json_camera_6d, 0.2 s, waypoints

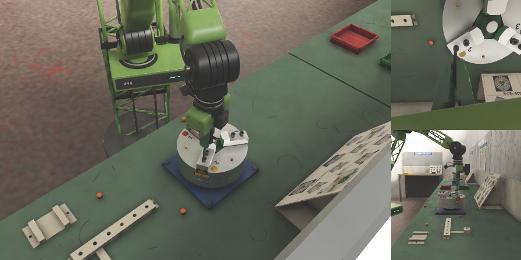R 26 38 855, -2 70 72, 58 -58 58, 5. Base. Camera 838, 2 -70 -72
{"arm": {"position": [0.026, 0.038, 0.855], "rotation": [-0.817, -0.428, 0.387, 0.576, -0.577, 0.579], "gripper": 0.005}, "base": [0.000, 0.000, 0.000]}

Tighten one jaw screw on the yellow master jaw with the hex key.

{"arm": {"position": [0.027, 0.037, 0.856], "rotation": [-0.965, -0.205, 0.165, 0.262, -0.689, 0.676], "gripper": 0.000}, "base": [0.000, 0.000, 0.000]}
